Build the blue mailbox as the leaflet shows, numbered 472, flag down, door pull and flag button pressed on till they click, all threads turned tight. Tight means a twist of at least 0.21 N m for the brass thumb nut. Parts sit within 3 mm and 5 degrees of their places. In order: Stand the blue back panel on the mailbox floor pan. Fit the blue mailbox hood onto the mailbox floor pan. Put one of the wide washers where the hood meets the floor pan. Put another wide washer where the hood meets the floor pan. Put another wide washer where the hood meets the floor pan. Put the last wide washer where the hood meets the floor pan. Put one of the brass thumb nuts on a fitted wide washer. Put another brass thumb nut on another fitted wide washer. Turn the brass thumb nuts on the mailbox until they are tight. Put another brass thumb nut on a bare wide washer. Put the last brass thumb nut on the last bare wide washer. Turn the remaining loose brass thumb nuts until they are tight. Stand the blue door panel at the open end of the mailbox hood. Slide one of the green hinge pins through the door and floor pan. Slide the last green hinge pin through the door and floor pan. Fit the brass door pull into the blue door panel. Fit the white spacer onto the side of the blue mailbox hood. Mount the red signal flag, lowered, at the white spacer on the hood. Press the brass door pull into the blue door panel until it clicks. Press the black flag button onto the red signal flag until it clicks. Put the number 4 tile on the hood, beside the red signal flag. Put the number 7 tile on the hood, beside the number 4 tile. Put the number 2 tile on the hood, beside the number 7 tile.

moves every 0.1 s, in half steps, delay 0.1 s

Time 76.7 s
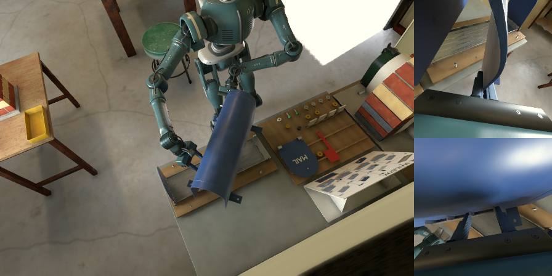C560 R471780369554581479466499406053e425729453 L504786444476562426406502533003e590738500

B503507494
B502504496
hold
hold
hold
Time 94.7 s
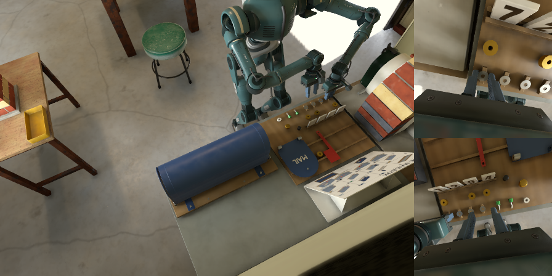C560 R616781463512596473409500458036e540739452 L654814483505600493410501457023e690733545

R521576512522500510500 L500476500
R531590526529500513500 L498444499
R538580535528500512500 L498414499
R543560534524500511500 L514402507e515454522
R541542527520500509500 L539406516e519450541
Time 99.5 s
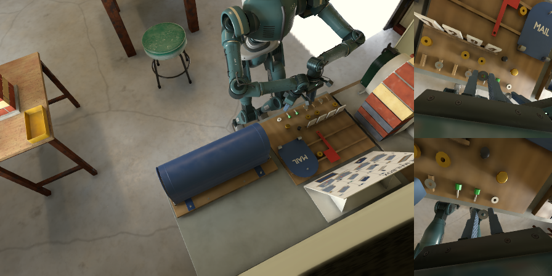C560 R585798456484599501443492418023e519741449 L617788457509595470416491446023e670745520

hold
R497494497 L499506497
hold
R498496493
R475498474
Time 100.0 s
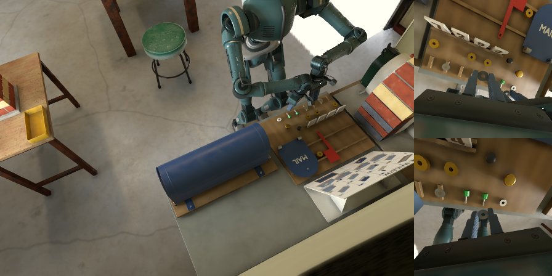C560 R592800457489599501435494425023e523743450 L622789459509595471416491446023e673745524

R455500454
R449502448
R448506450
R447510451
R457508459
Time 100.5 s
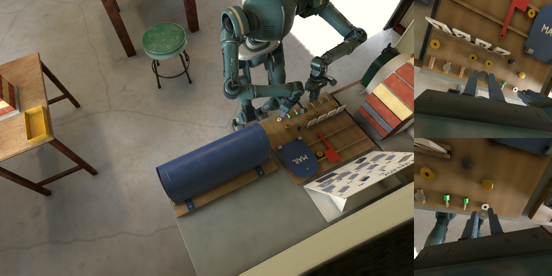C560 R581801446491600502435496424023e512741449 L622790460510595472416493446023e673745524

R478504479
R494500494
R500500500
hold
R489484494500496500500 L484504498501498498500
R468446482500484500500 L450512497503496492500
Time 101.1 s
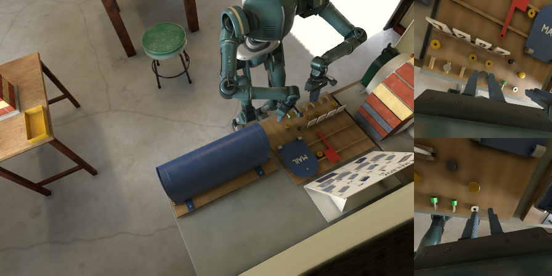C560 R576801442491600502435495424023e507740448 L622790460510595472416493446023e673745523

R449416471499474497500 L422524493506494489500
R438408465501468498500 L411532487504492489500e420514439
R436414464501464498500 L412538479503494492500
R437420467501460498500 L413534471502496494500
R437426469501460498500 L429526473
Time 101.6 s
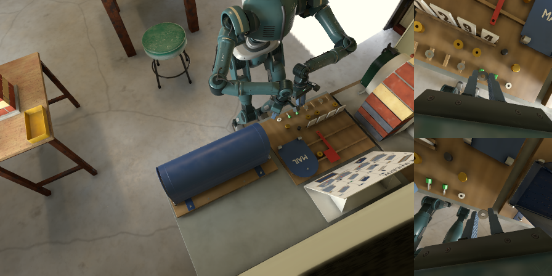C560 R562780434493600499457496410023e491728448 L602797456519595476419502441023e651749509

R439432470501460498500 L461510484
R438438471500460500500
R438442471498460499500 L502500501
R436446471498460499500
R436452471498460499500
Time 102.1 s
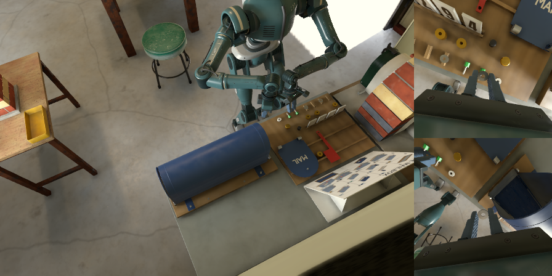C560 R545763426495600496492495400023e477720453 L595799453520595476419502441023e647750507

R435460473500460500500
R432466471498460499500
R429474473497460501500
R429482473497460501500
R429492473497460501500
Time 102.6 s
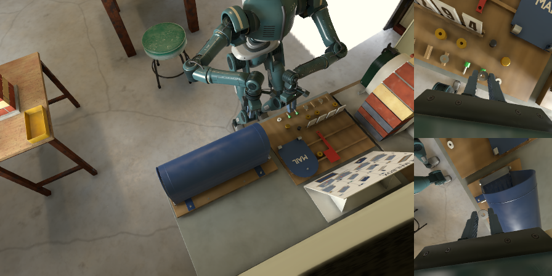C560 R527754419497600492529493404023e466716461 L595799453520595476419502441023e647750507

R431506473497460501500
R444512480497468501500
R470508489
hold
hold
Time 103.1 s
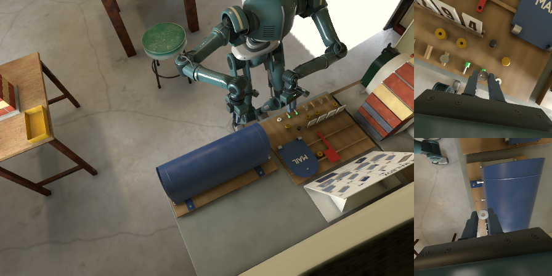C560 R514755414499599490552492415023e459716466 L595799453520595476419502441023e647750507

hold
R500500500500498500500
hold
B500498500
B499493500
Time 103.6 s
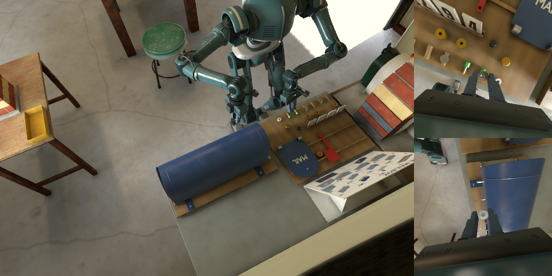C560 R514755414499599490552492415023e459716466 L595799453520595476419502441023e646750507

B498488500
B498483500
B498478501
B497474501
B496470501
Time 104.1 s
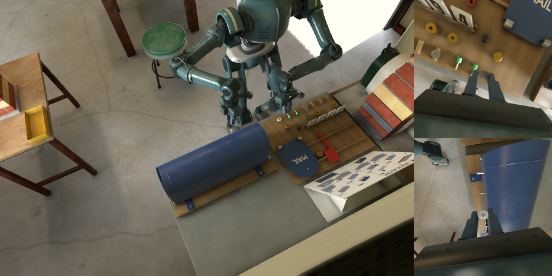C560 R505755410499599490552492415023e450716463 L586799450520595476419502441023e637750504

B496467500
B496465500
B496463500
B495462501
B495462501
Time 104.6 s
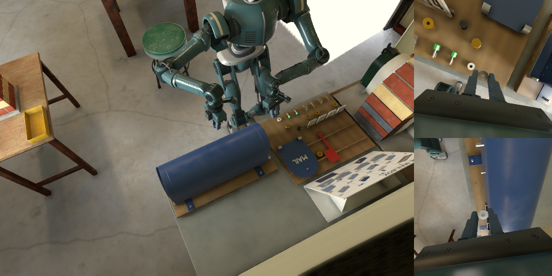C560 R487755405499599490552492415023e432716457 L568799444520595476420502441023e619750498

B495463501
B496464500
B496466500
B496469501
B497472501
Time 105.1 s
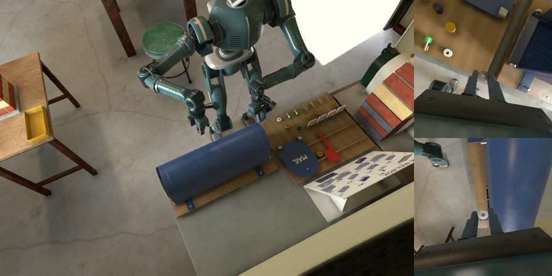C560 R470755399499599490553492415023e415716451 L550799438520595476420502441023e602750493

B497476500
B498481500
B498486500
B499491500
hold
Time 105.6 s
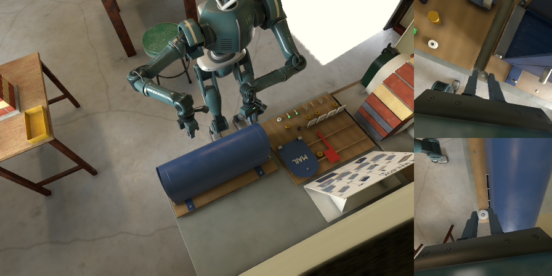C560 R461755396499599490553492415023e407716448 L542799435520595476420502440023e594750490

hold
hold
R476512491499484502500 L466504482
R451528482497468501500 L433510461500498500500
R442540479497460501500 L423508455
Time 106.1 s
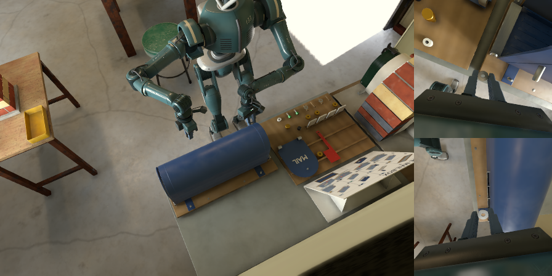C560 R456757394499599489562492422023e404716451 L535800431520595477420502440023e585750487

R447544481497460503500 L435506457
R455546484497460503500 L451504465497500501500
R457548483495462502500 L463504472
R461552484495462502500 L477504481
R463554485496460505500 L487504489
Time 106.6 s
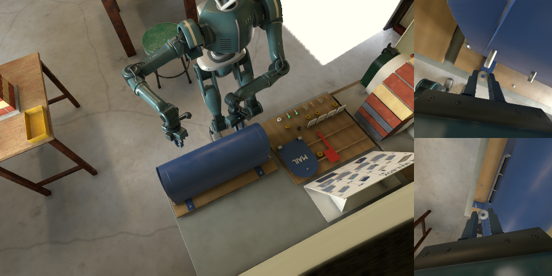C560 R444770389501599486586492449023e398717457 L523802423520595476420502439023e570748483

R467554484496460505500
R469556485494460504500 L498502499
R471556485494460504500
R473556486496460505500
R478558486496462505500
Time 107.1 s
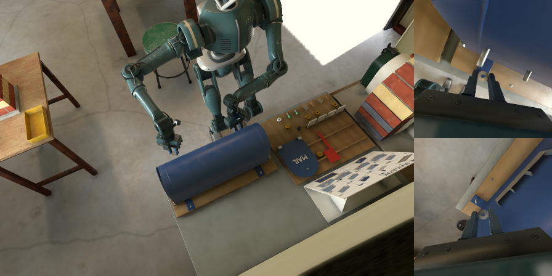C560 R436785385502598482599495484023e397719458 L522802422520595476420502440023e569748483

R479558486494462504500
R481554487494464504500
R484548490496468505500 L498500499
R492540493496472505500
R496532494497478503500
